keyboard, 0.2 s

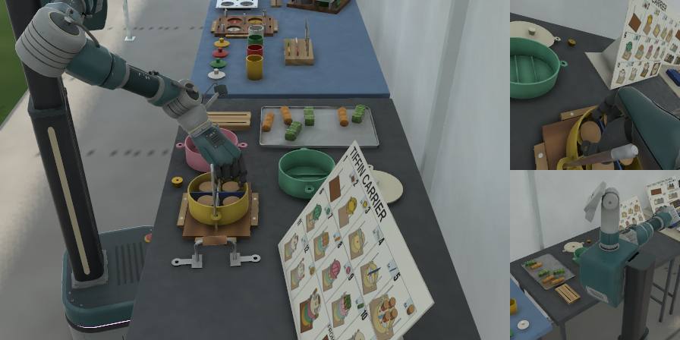R -64 792 1092, 13 99 9, 71 -3 -70, 26, tips 14 18 124, 15 74 126, 7 45 63, -10 43 56, -22 41 51. Base. Camera 867, -1 58 82, 100 1 0

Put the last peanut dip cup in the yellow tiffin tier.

> r30 x1 middle 0 -1 4 ring 0 -1 3 little 1 -2 3
